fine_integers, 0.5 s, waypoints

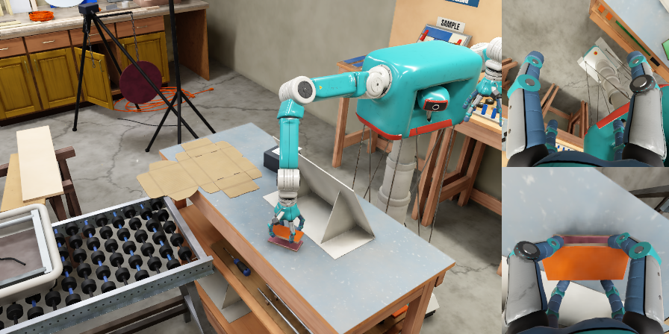R 223 -703 52, 1 1 -100, -99 15 -1, 74, tips 0 -45 123, 46 0 123, 0 42 123, -42 0 123. L 350 -53 417, 0 0 -100, 0 -100 0, 126, tips 0 73 123, 73 0 123, 0 -73 123, -73 0 123. Base. Camera 1237 -1320 1067, -76 36 -54, 43 90 0
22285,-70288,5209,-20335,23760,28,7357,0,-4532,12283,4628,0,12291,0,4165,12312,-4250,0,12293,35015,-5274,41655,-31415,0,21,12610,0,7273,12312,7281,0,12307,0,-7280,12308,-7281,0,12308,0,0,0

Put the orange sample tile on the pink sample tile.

22018,-70181,2459,-20235,23851,37,5856,0,-2461,11819,1328,-400,11391,300,1466,11516,-1428,-400,11536,35028,-5256,41636,-31416,0,15,12610,0,7273,12311,7282,0,12307,0,-7280,12308,-7281,0,12308,4,1,-3
